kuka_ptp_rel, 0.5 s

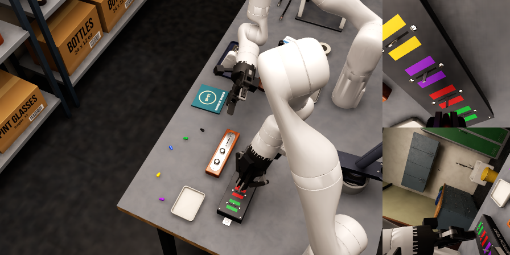R joints -13 61 -13 119 -78 77 107, 396 -40 178, -10 99 -3, 35 1 -94, 85. L joints 32 33 -33 127 52 51 22, 308 162 87, 23 33 -92, -80 60 2, 8. Camera 244 703 1143, 22 -53 -82, -94 -35 -2

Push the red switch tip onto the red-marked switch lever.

L: PTP_REL {A1 0.27, A2 0.62, A3 0.44, A4 0.21, A5 0.81, A6 -0.53, A7 -0.81}
L: GRIP(0.3)
